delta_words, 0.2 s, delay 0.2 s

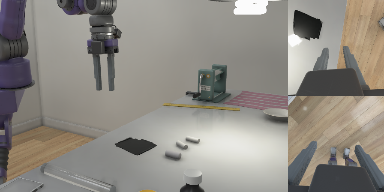R -483 182 680, 0 100 0, -97 0 -23, 80. L -116 188 895, 2 100 -2, -94 3 34, 30. Camera 1096, 0 24 97, 100 0 0

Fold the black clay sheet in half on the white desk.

R right 0 L right 50 down 91 near 31 cw 22 tipright 1 close 10
